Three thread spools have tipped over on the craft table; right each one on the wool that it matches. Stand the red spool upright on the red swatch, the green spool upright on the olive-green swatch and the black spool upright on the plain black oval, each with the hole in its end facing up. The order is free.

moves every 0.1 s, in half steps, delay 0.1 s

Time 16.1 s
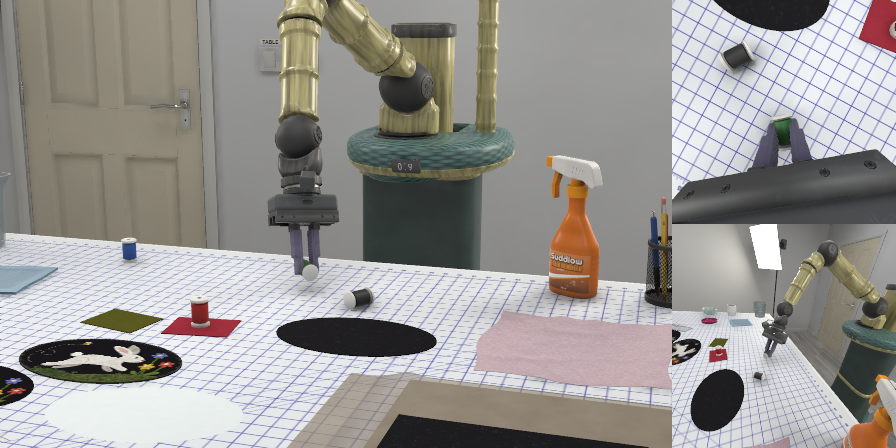C513 R481613631504593463410487459015e485496700

R463480479494476526500
R460484477493476528500
R458488477493474528500
R458492477495474529500
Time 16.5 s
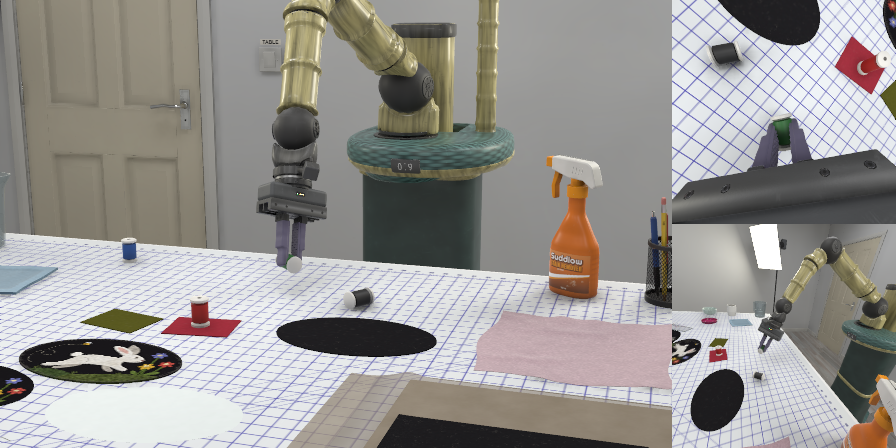C513 R473610626493590457424467444015e488495698

R458494477496476529500
R461492476496476529500
R458492477498476530500
R455494477498478530500
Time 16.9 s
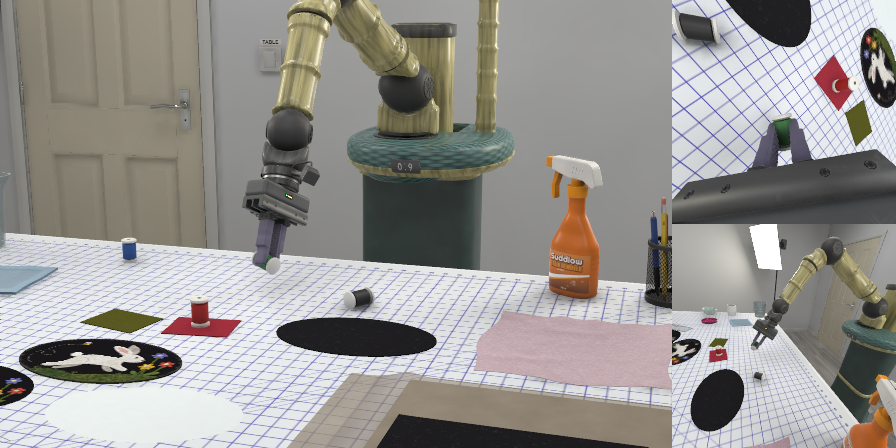C513 R465608621483587453442453433015e492496695

R458494477498478530500
R458494477501478530500
R458496477501478530500
R458496477500478531500
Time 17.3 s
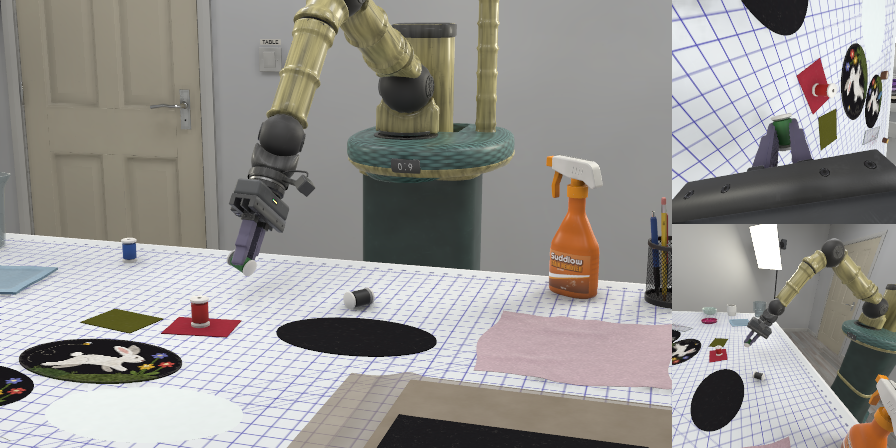C513 R454607615471581449470441425015e497501690

R458496477502478532500
R458494477503480533500
R458496477503480533500
R458498477504480531500
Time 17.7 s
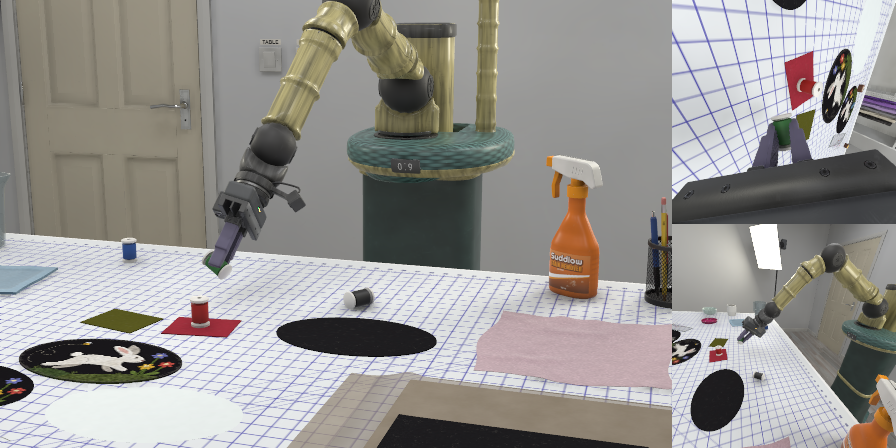C513 R445606610461573445498439421015e504507684

R458498477506482532500
R455498477505482534500
R458498477505482534500
R458498477506482532500
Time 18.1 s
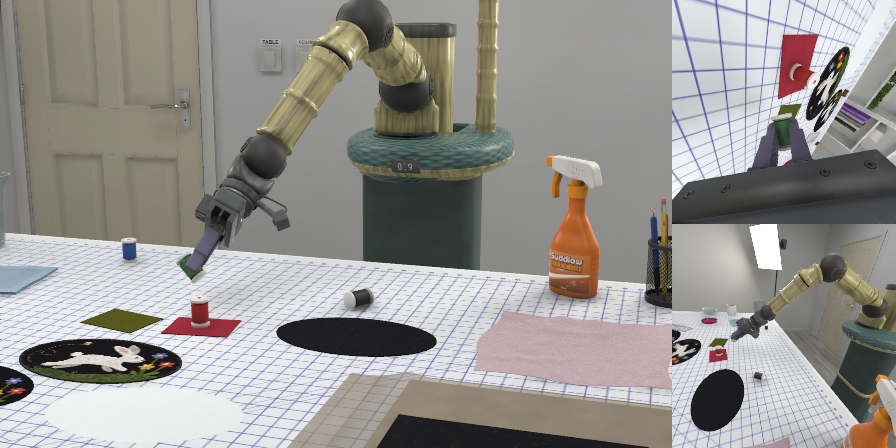C513 R436606605453566442521444419015e508514679

R457500478508484533500
R455500477508486533500
R459500475508486533500
R457500478510486534500
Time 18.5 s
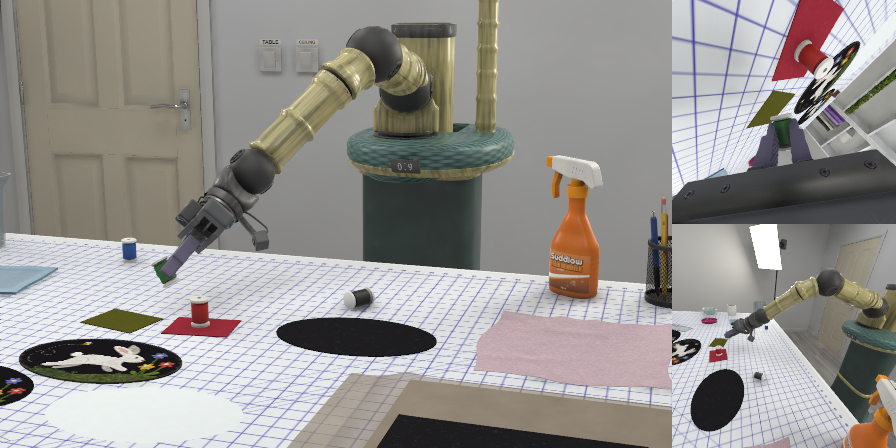C513 R426606599444556439545460421015e512531673

R457502478509486536500
R458504477509488536500
R458506477511488535500
R464514482511490532500
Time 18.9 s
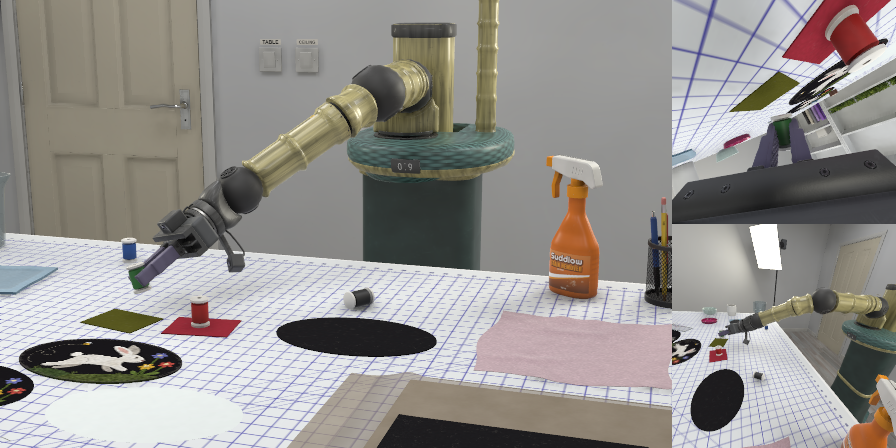C513 R417607594436545437562481424015e512548672

R471522487510492530500
R486524493509492527500
R496522500507494521500
R500512500
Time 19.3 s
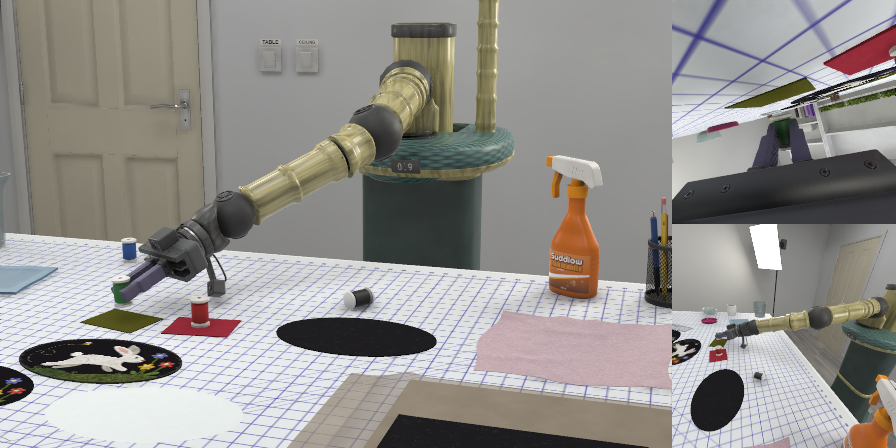C513 R413612592432537436568499427015e513565673

hold
R499500502
hold
hold
hold
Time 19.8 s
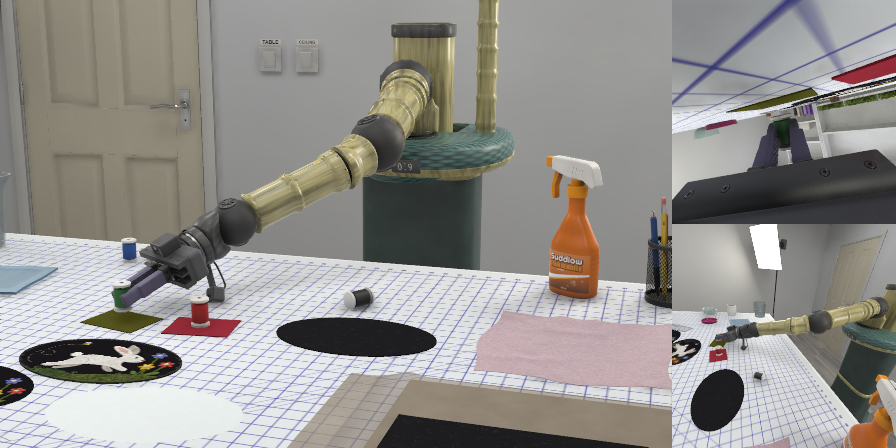C513 R413613592432536436568500427015e513566673

R500508500
R500516500
R499516502
R499512502
R502508501
